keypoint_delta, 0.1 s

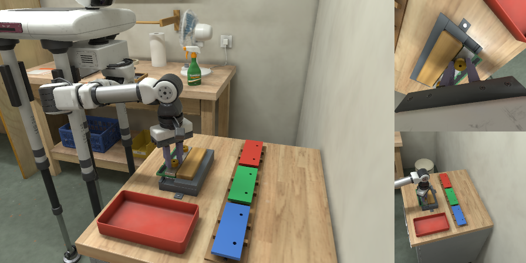R -77 451 690, 1 100 0, -84 0 -55, 27. Base. Camera 522, -1 46 89, 100 2 0

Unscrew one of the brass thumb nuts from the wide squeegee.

R500500500479500511521500489 B500500500
